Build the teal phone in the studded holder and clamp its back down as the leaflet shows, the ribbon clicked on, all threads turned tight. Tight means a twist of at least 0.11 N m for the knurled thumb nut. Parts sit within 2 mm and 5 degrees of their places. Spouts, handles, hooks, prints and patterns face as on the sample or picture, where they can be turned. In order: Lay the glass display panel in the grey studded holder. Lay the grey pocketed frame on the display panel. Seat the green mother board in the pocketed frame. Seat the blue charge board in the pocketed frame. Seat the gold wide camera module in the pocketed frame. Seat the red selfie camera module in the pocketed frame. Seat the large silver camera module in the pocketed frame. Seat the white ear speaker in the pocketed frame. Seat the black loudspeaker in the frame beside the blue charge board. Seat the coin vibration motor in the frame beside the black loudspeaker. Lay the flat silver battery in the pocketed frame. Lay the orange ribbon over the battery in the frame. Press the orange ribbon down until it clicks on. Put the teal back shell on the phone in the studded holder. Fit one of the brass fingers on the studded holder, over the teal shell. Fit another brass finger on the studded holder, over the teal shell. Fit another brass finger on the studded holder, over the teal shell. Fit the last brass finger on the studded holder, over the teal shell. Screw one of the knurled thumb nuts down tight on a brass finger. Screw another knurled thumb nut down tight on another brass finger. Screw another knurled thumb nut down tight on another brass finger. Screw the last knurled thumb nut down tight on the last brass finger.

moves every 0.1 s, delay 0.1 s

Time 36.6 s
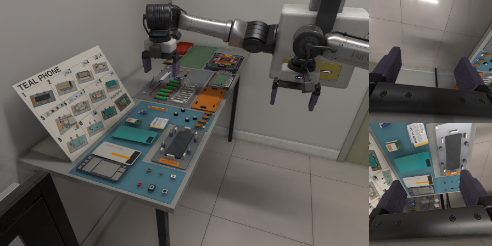C534 R481589458500600500594500467094e481561537 L579595415500600500406500533094e658562396

hold
R500499500 L500499500
R500495500e500495500 L500495500e500495500
R500490500e500490500 L500490500e500490500
R500485500e500485500 L500486500e500485500
R500482500e500482500 L500482500e500482500
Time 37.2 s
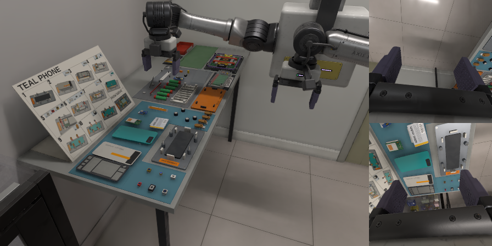C534 R481586458500600500594500467094e481557537 L579591415500600500406500533094e658558396

R500478500e500479500 L500477500e500479500
R500474500e500477499 L500474500e500476501
R500476500e500479499 L500477500e500478500
R500479500e500479500 L500479500e500479500
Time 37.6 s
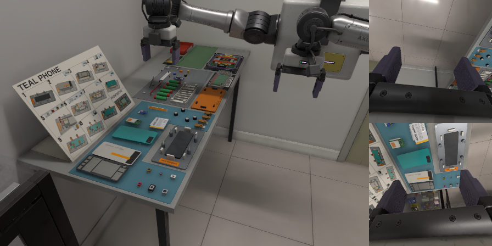C534 R481575458500600500594500467094e481548537 L579581415500600500406500533094e658548397

R500479500e500478500 L500478500e500479500
R500479500e500479500 L500479500e500479500
R500479500e500480500 L500480500e500480500
R500481500e500480500 L500481500e500481500
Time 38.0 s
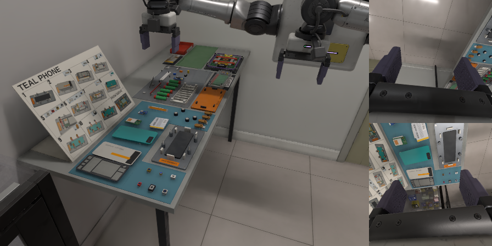C534 R481566458500600500594500467094e481539537 L579572415500600500406500533094e658539397

R500480500e500480500 L500480500e500480500
R500480500e500480500 L500481500e500480500
R500481500e500480500 L500481500e500480500
R500480500e500480500 L500480500e500480500
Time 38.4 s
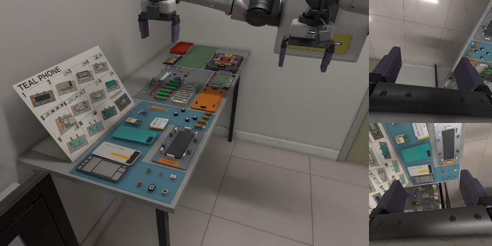C534 R481557458500600500594500467094e481530537 L579563415500600500406500533094e658530397

R500480500e500480500 L500480500e500480500
R500481499e500480500 L500481500e500481500
R500481500e500481500 L500481500e500481500
R500481500e500481500 L500481500e500481500
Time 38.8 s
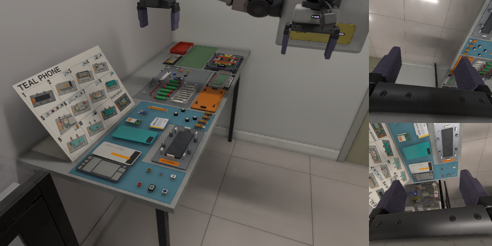C534 R481549457500600500594500467094e481521537 L579555415500600500406500533094e658521397

R500481500e500481500 L500480500e500480500
R500481500e500481500 L500480500e500481500
R500482500e500482500 L500482500e500482500
R500483500e500482500 L500484500e500483500
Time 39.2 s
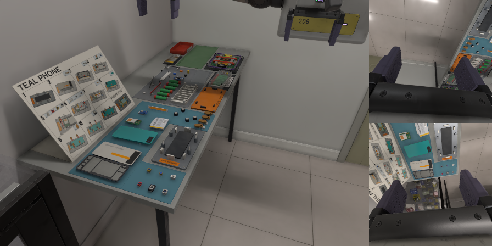C534 R481541458500600500594500467094e481513537 L579546415500600500406500533094e658513397

R500482500e500482500 L500483500e500482500
R500482500e500482500 L500482500e500482500
R500482500e500482500 L500482500e500482500
R500483500e500482500 L500482500e500482500
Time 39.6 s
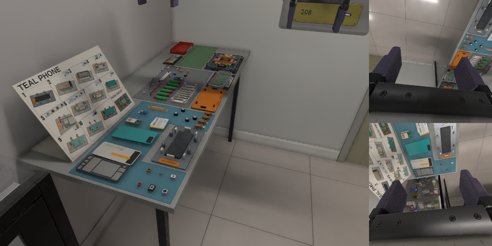C534 R481533458500600500594500467094e481505537 L579539415500600500406500533094e658505397

R500484500e500483500 L500484500e500483500
R500488500e500485501 L500488500e500486499
R500493500e500490501 L500493500e500491499
hold
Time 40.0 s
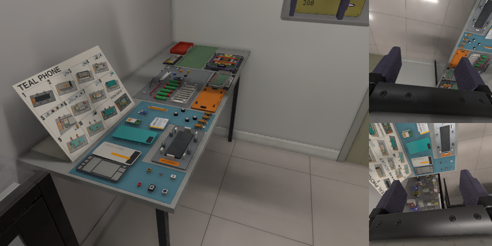C534 R481527458500600500594500467094e481499537 L579532415500600500406500533094e658499396

hold
hold
hold
hold
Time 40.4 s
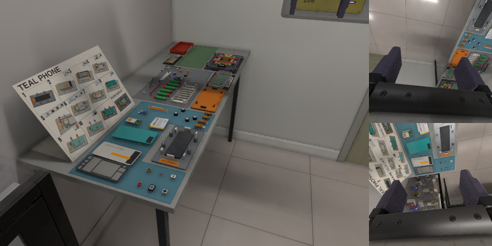C534 R481527458500600500594500467094e481499537 L579532415500600500406500533094e658499396

B500499502
B500495509
B500488521
B500480535
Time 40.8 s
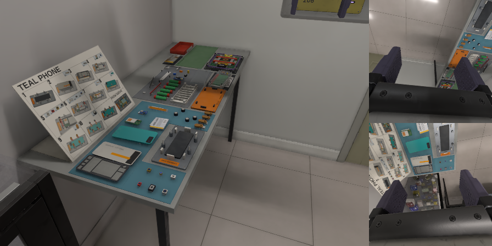C534 R481527454500600500595500470094e478499534 L580532414500600500405500530094e659499398

B499472548
B498466558
B496461566
B494459571
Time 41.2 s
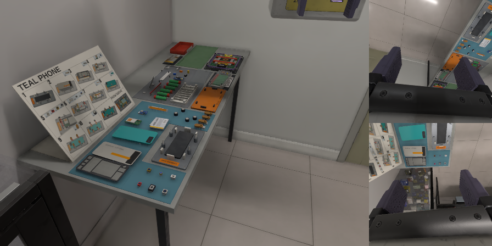C534 R479526434500600500599500486094e464499513 L584532412500600500401500514094e665499409

B492457574
B489458574
B487460572
B486464567
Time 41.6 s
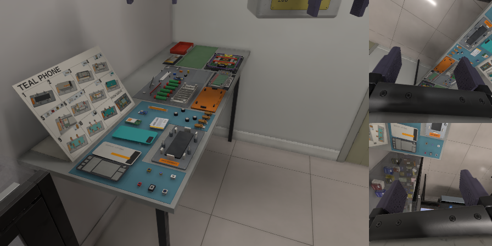C534 R484527412500600500600500509094e452499485 L591532414500600500400500491094e670499429

B486469559
B487475549
B489482538
B493488525
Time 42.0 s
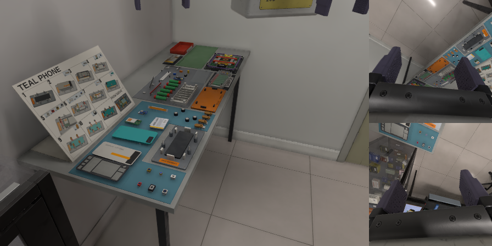C534 R491526401500600500597500524094e448499468 L596532419500600500403500476094e672499446

B497494511
hold
hold
hold
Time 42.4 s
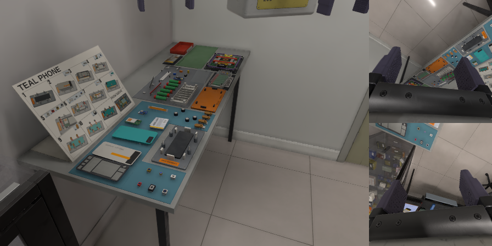C534 R492527399500600500597500526094e447499465 L597532419500600500403500474094e672499448

hold
hold
hold
R496503502500505500490
R490508505500512500500
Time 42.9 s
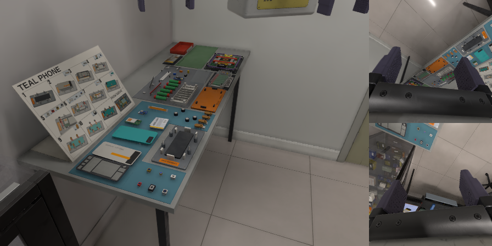C534 R492527399500600500597500525094e447499466 L597532419500600500403500474094e672499448

R481519509500524500500
R473529513500534500500
R468538515500539500500
R467542516500541500500
